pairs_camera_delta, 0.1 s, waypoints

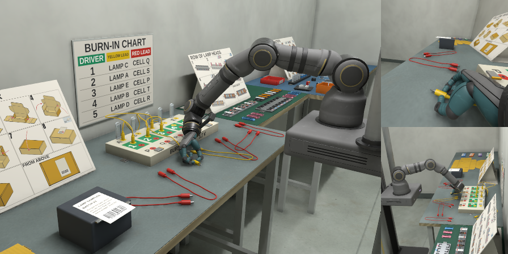R 18 121 1198, 40 89 -21, -75 19 -63, 3, tips 15 27 91, 15 49 92, 5 36 62. Base. Camera 499, 2 -95 -32

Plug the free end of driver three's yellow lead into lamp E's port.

position x=+1 y=+0 z=+0 rotation rx=+0.0 ry=-0.3 rz=-0.4 grip=-3 thumb thumb_x=+1 thumb_y=+14 thumb_z=-8 index index_x=+3 index_y=-14 index_z=-9 middle middle_x=+0 middle_y=+0 middle_z=-3
